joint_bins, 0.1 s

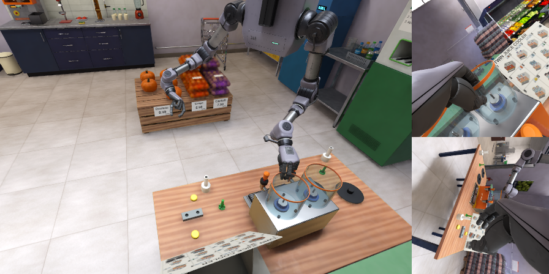R joints -6 38 85 99 -74 -156, 399 -341 311, 67 38 -64, -50 87 0, 36, tips 15 21 125, 23 72 125, 5 72 126, -11 40 66, -27 38 59. L joints -20 4 93 -62 -40 83, 393 378 314, 31 27 -91, -68 -61 -41, 1, tips 15 -38 124, 21 -55 125, 5 -54 126, -12 -43 56, -28 -40 50. Torso joints 747. Base. Camera 1088 511 1038, -58 -50 -64, -67 74 3

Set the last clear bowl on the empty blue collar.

128 128 128 128 128 128 96 128 128 128 128 128 128 128 128 128 128 128 128 128 128 128 128 128 128 128 128 128 5 128 129 127 128 127 128 128 127 128 128 128 128 128 128 128 128 128 128 128
